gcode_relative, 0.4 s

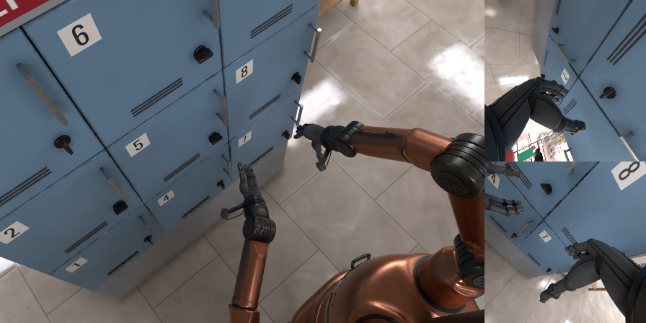R 535 -120 963, 0 0 -100, 100 0 0, 81, tips 13 -10 103, 18 89 104, 3 90 105, -11 90 102. L 625 63 920, 88 -40 26, -16 28 95, 61, tips 12 -3 104, 18 -76 105, 3 -76 105, -11 -76 102. Camera 237 374 2059, 32 -26 -91, -64 -77 -1

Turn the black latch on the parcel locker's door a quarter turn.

M2
